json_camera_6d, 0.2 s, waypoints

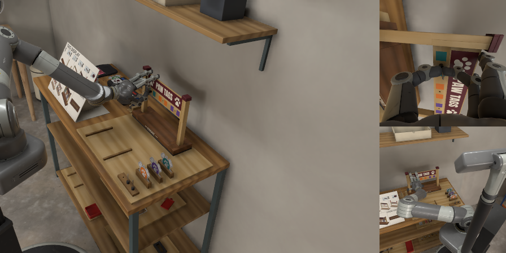R -204 -176 1525, 76 -13 64, 24 -85 -46, 0, tips 0 -13 157, 30 89 180, 0 7 159, -30 89 180. Base. Camera 937, 10 -82 -57
{"arm": {"position": [-0.204, -0.176, 1.525], "rotation": [-0.604, -0.503, 0.618, 0.243, -0.855, -0.458], "gripper": 0.000, "thumb": [0.000, -0.013, 0.157], "index": [0.030, 0.089, 0.180], "middle": [0.000, 0.007, 0.159], "ring": [-0.030, 0.089, 0.180]}, "base": [0.000, 0.000, 0.000]}

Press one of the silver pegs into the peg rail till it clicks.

{"arm": {"position": [-0.199, -0.169, 1.536], "rotation": [-0.605, -0.500, 0.620, 0.211, -0.851, -0.480], "gripper": 0.000, "thumb": [0.000, 0.011, 0.139], "index": [0.030, 0.062, 0.187], "middle": [0.000, -0.027, 0.127], "ring": [-0.030, 0.064, 0.187]}, "base": [0.000, 0.000, 0.000]}
